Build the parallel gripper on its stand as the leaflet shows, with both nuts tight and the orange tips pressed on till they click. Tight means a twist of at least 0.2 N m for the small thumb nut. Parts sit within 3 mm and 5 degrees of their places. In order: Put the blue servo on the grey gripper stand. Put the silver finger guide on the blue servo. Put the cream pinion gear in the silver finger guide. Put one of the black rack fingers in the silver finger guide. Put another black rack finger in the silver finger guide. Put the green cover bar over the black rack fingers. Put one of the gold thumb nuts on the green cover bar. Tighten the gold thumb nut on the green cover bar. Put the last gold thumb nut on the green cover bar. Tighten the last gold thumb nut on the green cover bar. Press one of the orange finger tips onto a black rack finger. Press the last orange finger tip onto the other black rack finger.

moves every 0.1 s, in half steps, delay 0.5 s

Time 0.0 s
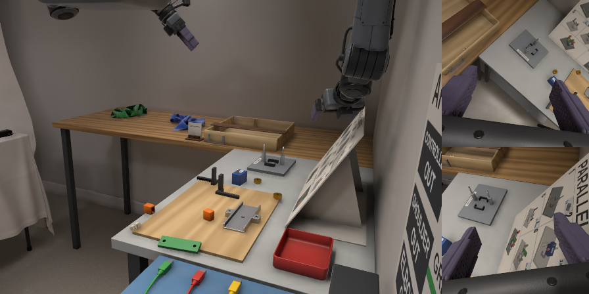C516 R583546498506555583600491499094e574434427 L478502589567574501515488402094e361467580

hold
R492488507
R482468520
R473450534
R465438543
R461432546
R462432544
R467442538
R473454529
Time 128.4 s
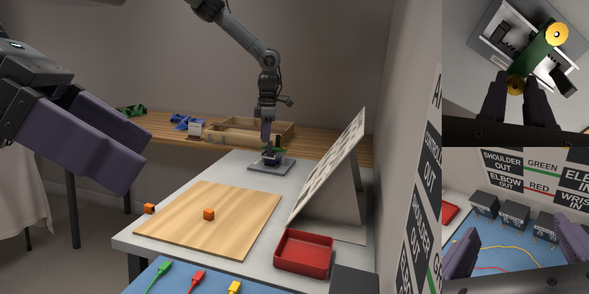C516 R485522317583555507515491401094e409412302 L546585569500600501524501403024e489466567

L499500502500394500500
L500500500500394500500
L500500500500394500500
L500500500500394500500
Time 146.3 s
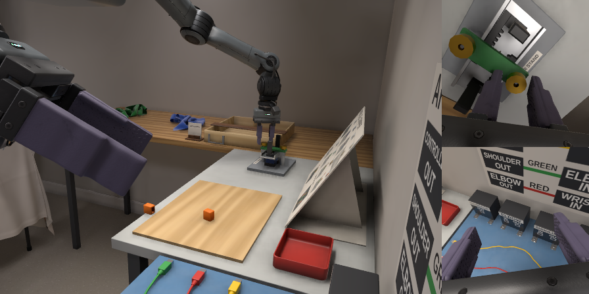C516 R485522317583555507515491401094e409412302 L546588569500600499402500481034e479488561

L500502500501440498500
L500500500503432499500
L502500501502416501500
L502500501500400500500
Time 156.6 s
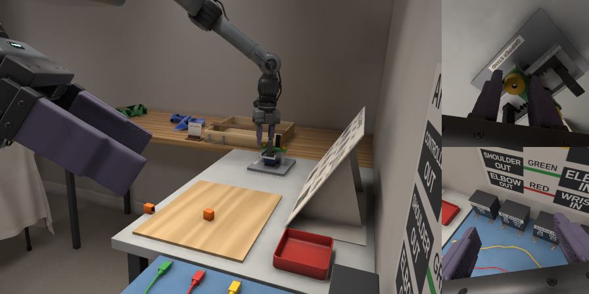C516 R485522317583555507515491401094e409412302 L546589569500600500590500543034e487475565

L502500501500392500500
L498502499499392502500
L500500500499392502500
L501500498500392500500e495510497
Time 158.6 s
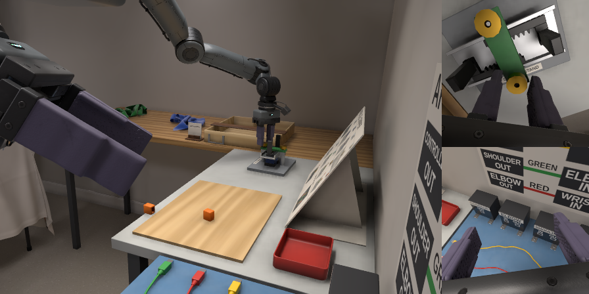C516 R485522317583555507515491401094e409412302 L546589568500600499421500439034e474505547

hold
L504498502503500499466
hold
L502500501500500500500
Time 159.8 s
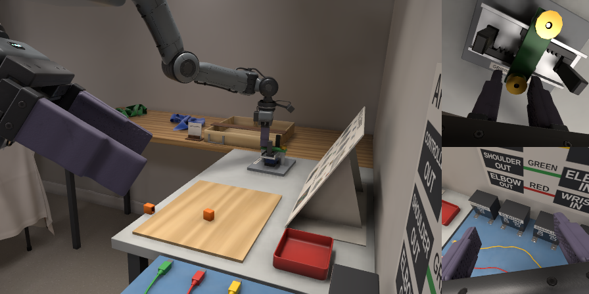C516 R485522317583555507515491401094e409412302 L546589569500600500480500402030e470516530

L501498503500600500500
L501498503501606498500
L501500503501606498500
L501500503500608500500
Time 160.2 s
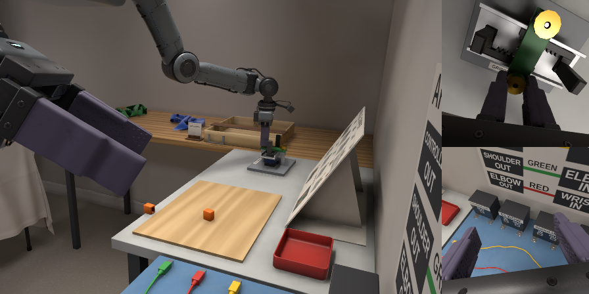C516 R485522317583555507515491401094e409412302 L546589568500600499477499403023e470516529

L501500503500608500500
L501500503500606500500
L501500503501606498500
L501500503501608498500
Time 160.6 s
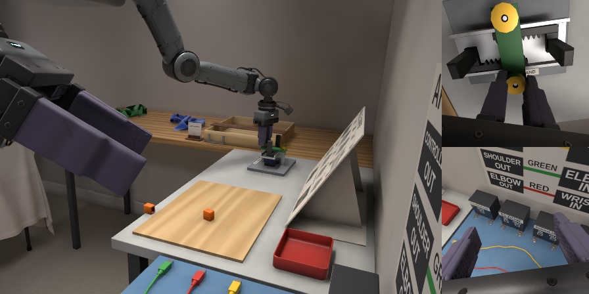C516 R485522317583555508515491401094e409412302 L546589568500600499412500452023e471514534

L501500503500608500500
L501500503500606500500
L501500503500606500500
L501500503500606500500
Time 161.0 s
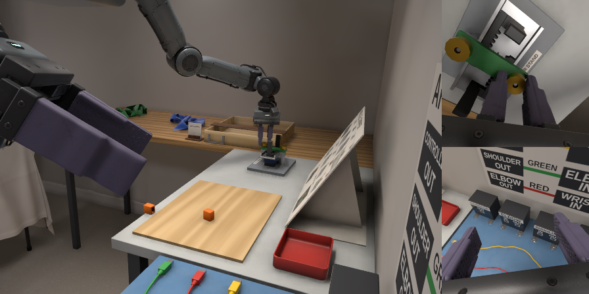C516 R485522317583555508515491401094e409412302 L546589568500600500402500521023e473508543

L501500503500606500500
L501500503498608499500
L501500503498606499500
L501500503501606498500
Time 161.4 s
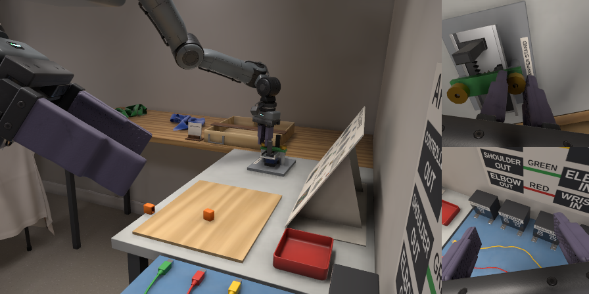C516 R485522317583555508515491401094e409412302 L546589568499600500458500591023e475502550

L501500503501608498500
L501500503501608498500
L501500503501606498500
L501500503501606498500
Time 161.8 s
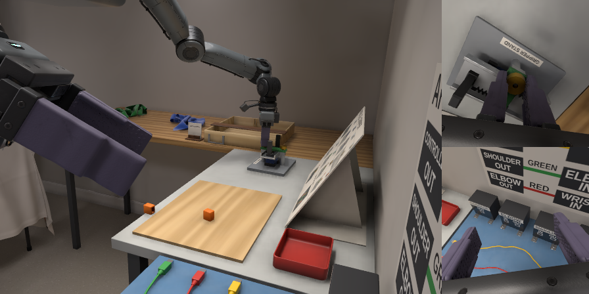C516 R485522317583555508515491401094e409412302 L546589568499600499537501593023e476497555

L501500503501608498500
L501500503501608498500
L501500503501606498500
L501500503501606498500
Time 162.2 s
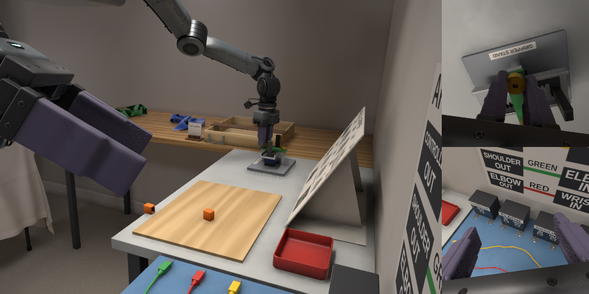C516 R485522317583555507515491401094e409412302 L546589568500600499589501546023e478492559

L501500503501606498500
L501500503501606498500
L501500503501608498500
L501500503498608499500
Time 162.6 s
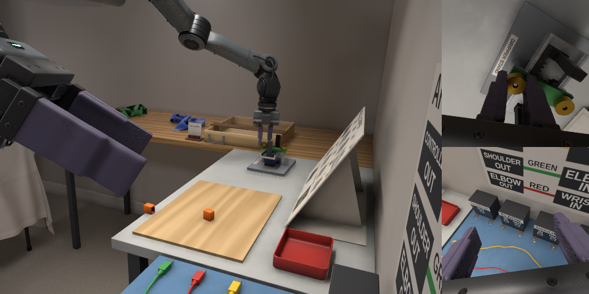C516 R485522317583555507515491401094e409412302 L546589568500600499594500466023e480488561

L501500503498608499500
L501500503501608498500
L501500503501606498500
L501500503500608500500
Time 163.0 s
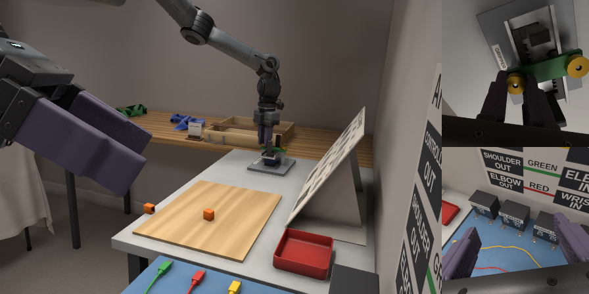C516 R485522317583555508515491401094e409412302 L545589568500600500531500405023e482484563

L501500503500610500500
L501500503500610500500
L501500503500582500500
L502500501501538498500
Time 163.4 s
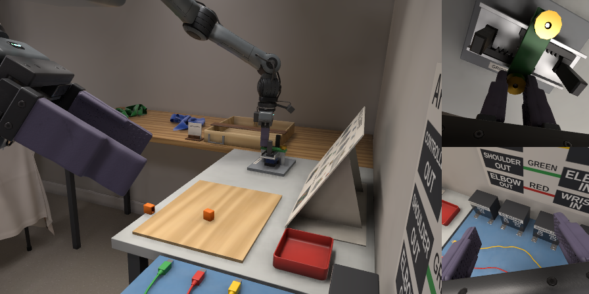C516 R485522317583555507515491401094e409412302 L545589568500600500453500412023e484480564

hold
hold
hold
L502500501500500500514
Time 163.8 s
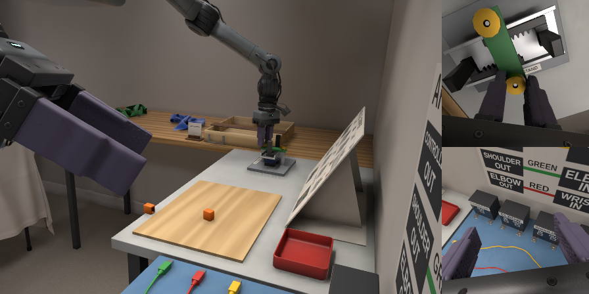C516 R485522317583555508515491401094e409412302 L545590568499600500406499467025e486477564

hold
hold
hold
hold
L498486499
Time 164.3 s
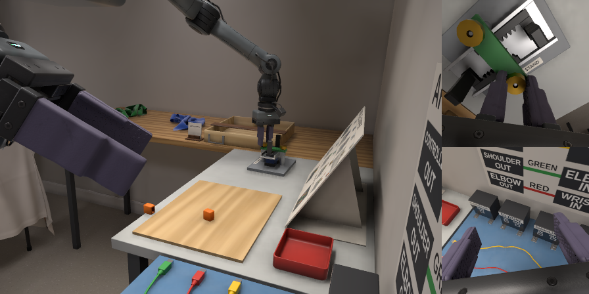C516 R485522317583555507515491401094e409412302 L545590568500600500404500471024e486477565

L498464499e485484517
L495446491496496498500
L487438472492494498503
L474450446488492497500
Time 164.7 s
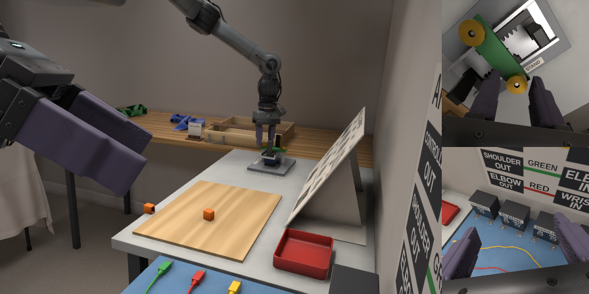C516 R485522317583555507515491401094e409412302 L546589569500600500404500471038e486477565

L462470421485490495500
L452486403483490494500
L452492398483488494503
L452494398481486493500
